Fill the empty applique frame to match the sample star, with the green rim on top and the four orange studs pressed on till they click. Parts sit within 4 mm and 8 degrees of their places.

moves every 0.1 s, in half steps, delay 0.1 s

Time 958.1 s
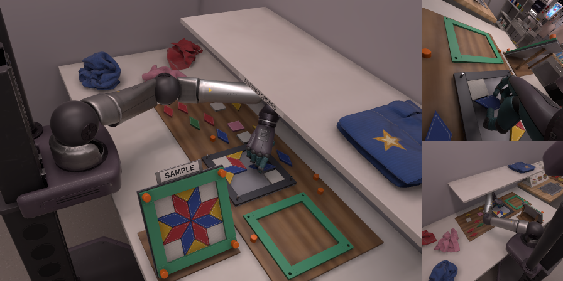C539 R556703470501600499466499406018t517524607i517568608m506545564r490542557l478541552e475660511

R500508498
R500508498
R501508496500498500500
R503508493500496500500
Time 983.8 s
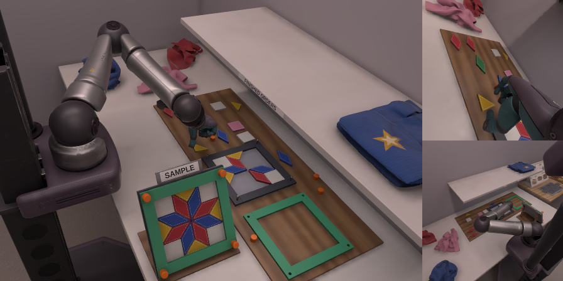C539 R504699492500600500544500590023t516520607i516573607m506543574r490541566l479539560e435626525

R500528498
R500520498
hold
hold
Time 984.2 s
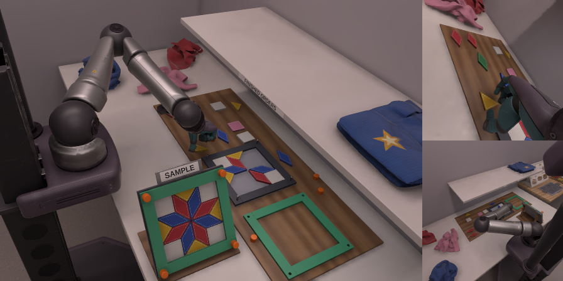C539 R504703492500600500544500590023t516520607i516573607m506543574r490541566l479539560e436627526

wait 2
R500502498500498500500
R500506498
R498516498500496500500
R498524498
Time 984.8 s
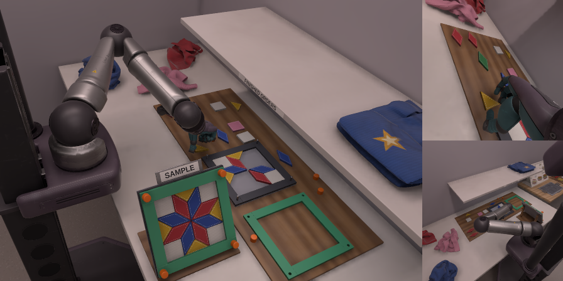C539 R504704492500600500544500590023t516520607i516573607m506543574r490541566l479539560e437628526

R498524498
R500518498
hold
hold
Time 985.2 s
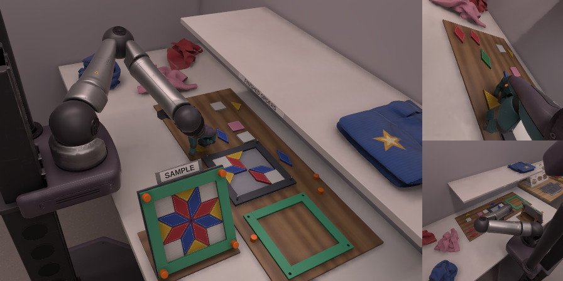C539 R504707493500600500543500590023t516520607i516573607m506543574r490541566l479539560e438630526

hold
Rt501505500i501495500
hold
hold
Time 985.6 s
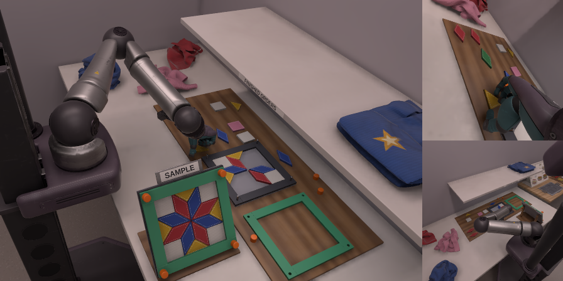C539 R504708493500600500543500590020t517522607i517571607m506543574r490541566l479539560e438630526

Rt500503500i500495500
Rt500498500i500499500
Rt500501499i500497499m500500498r500500498l500501498
Rm500500497r500500497l501500497
R500494498t500504499i501496499m500500497l501500497
R500486498i501495499m500500497r499500497l501501497e494500501
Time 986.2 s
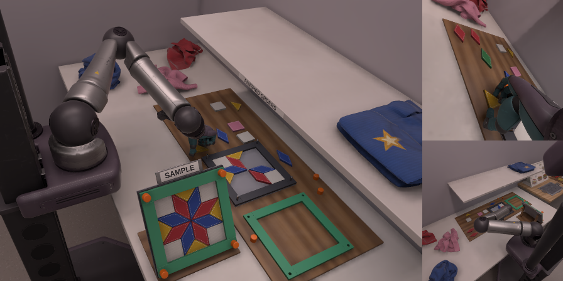C539 R504708493500600500543500590017t517524607i517568608m506543572r491541564l479539558e438630526

R504468497500502500500m500500497r499500497l500500497e492490499
R511452494500504500500m500500497l500500498e495480497
R535446488500512500500m500500497r500500497l500500498e513474492
R560452480502520502500e535478490
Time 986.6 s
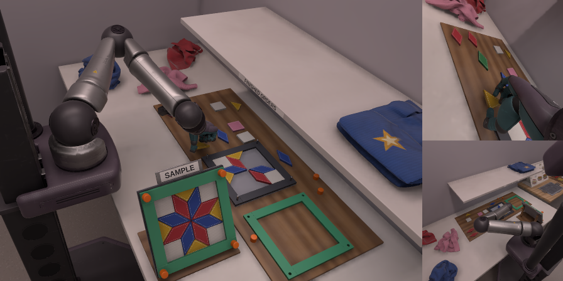C539 R506701492500600500545500589017t517524607i517568608m506543568r490540561l479539554e437627525

R589470471502530502500t500504498m500500497r500501497l500501498e561492486
R608484466502536502500
R620494464500540502500
R623498462500542502500e579510477
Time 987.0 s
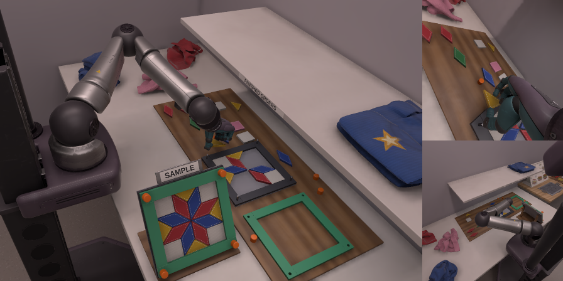C539 R520697488499600501559500581017t517524607i517568608m507543565r490541558l478540553e446626523

R623498462502544500500e575514476
R623500462502544500500e573518474
R622506464502542500500e570522472
R616514465502540500500
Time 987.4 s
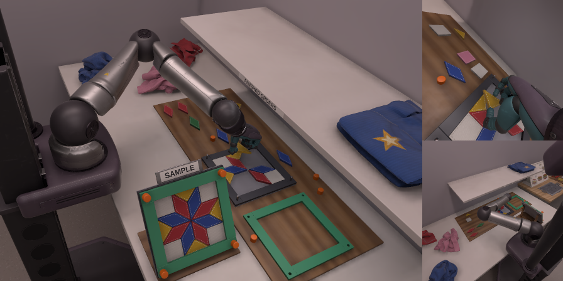C539 R544697481498600502579501561017t517524607i517568608m507543565r490541558l478540552e462628518

R596524470502534500500
R573530476502526498500
R542528485500516498500
R521518492
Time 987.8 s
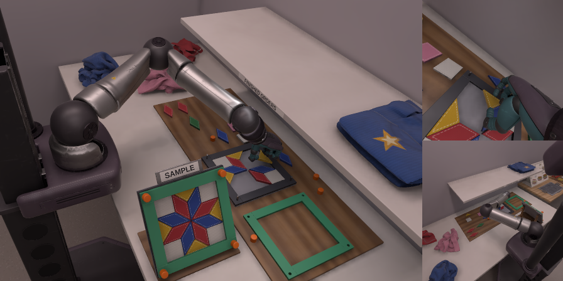C539 R558701477498600503588500548017t517524607i517568608m507543565r490541558l478540552e470631514

R506508497
hold
hold
hold
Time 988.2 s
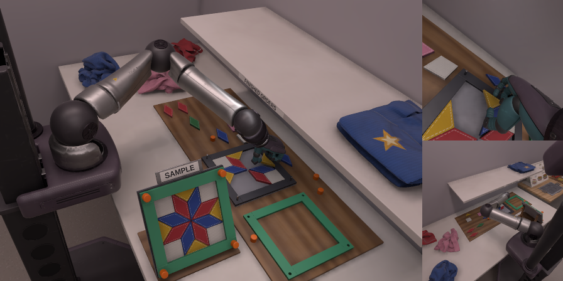C539 R559703477499600503589500546017t517524607i517568608m507543565r490541558l478540552e471633514

R498500498502500500500
R498502500
R498504500502498502500
R500504500
R500508498
